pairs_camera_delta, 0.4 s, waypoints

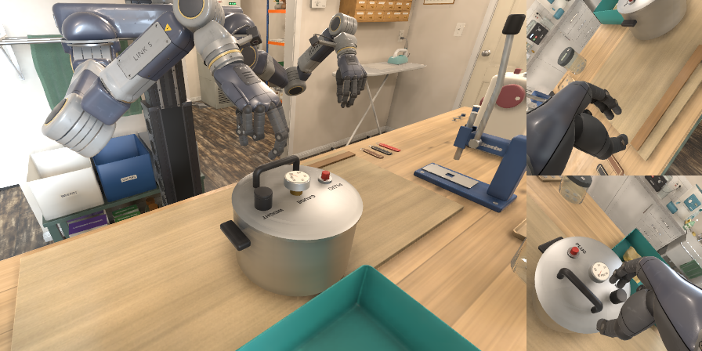R -7 -56 505, 0 87 50, 76 32 -56, 59, tips 15 10 125, 24 84 126, 6 84 125, -10 40 66, -22 39 59. L 256 -239 899, -1 86 51, -16 -50 85, 31, tips 15 -24 124, 24 -70 126, 6 -70 126, -10 -40 66, -21 -39 60. Base. Camera 450, 0 -86 -50

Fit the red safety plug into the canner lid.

R: position x=-103 y=+5 z=-9 rotation rx=+0.3 ry=-0.6 rz=+0.3 grip=+1 thumb thumb_x=+0 thumb_y=+0 thumb_z=+0 index index_x=+0 index_y=+0 index_z=+0 middle middle_x=+0 middle_y=+0 middle_z=+0 ring ring_x=+0 ring_y=+0 ring_z=+0 little little_x=+0 little_y=+0 little_z=+0 | L: position x=+0 y=+0 z=+1 grip=+1 thumb thumb_x=+0 thumb_y=-1 thumb_z=+0 ring ring_x=+0 ring_y=+0 ring_z=-1 little little_x=-1 little_y=+0 little_z=-1 | base forward=+0 left=+0 turn_left=+0.0
